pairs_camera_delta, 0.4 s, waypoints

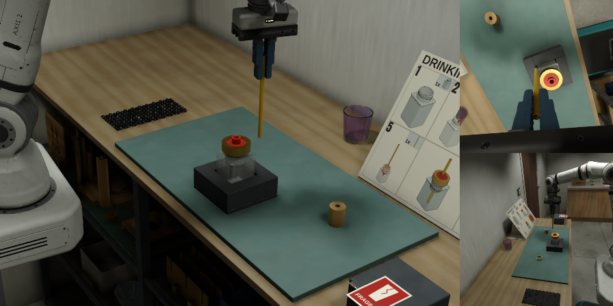R 61 -152 1425, -2 87 48, -95 14 -29, 7. Camera 853, 2 -87 -49

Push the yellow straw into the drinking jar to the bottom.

position x=-44 y=-9 z=+24 rotation rx=+0.3 ry=-7.9 rz=-3.8 grip=-6
